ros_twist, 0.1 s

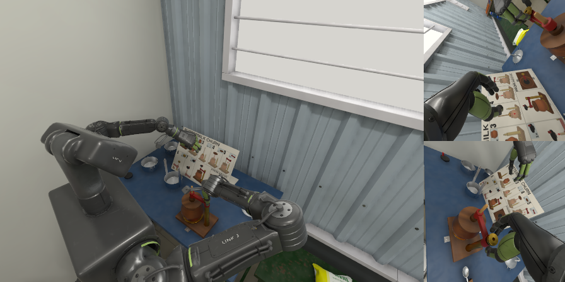R 404 14 219, 0 -1 -100, 57 82 -1, 34, tips 15 22 125, 24 72 126, 6 71 126, -10 39 65, -21 38 58. L 541 274 280, 50 5 -87, -33 94 -13, 32, tips 15 -23 124, 23 -70 125, 7 -70 126, -10 -40 66, -22 -39 60. Base. Camera 6 -424 961, 56 59 -58, 73 -68 2

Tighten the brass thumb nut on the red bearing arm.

right_twist: {linear: {x: 0.000, y: 0.000, z: 0.000}, angular: {x: 0.02, y: 0.04, z: 1.00}}
right_gripper: {position: 0.034}
right_thumb: {thumb_x: 0.000, thumb_y: 0.000, thumb_z: 0.000}
right_index: {index_x: 0.000, index_y: 0.000, index_z: 0.000}
right_middle: {middle_x: 0.000, middle_y: 0.000, middle_z: 0.000}
right_ring: {ring_x: 0.000, ring_y: 0.000, ring_z: 0.000}
right_little: {little_x: 0.000, little_y: 0.000, little_z: 0.000}
left_twist: {linear: {x: 0.000, y: 0.003, z: -0.001}, angular: {x: 0.00, y: 0.00, z: 0.00}}
left_gripper: {position: 0.032}
left_thumb: {thumb_x: 0.000, thumb_y: 0.000, thumb_z: 0.000}
left_index: {index_x: 0.000, index_y: 0.000, index_z: 0.000}
left_middle: {middle_x: 0.000, middle_y: 0.000, middle_z: 0.000}
left_ring: {ring_x: 0.000, ring_y: 0.000, ring_z: 0.000}
left_little: {little_x: 0.000, little_y: 0.000, little_z: 0.000}
cmd_vel: {linear: {x: 0.000, y: 0.000}, angular: {z: 0.00}}
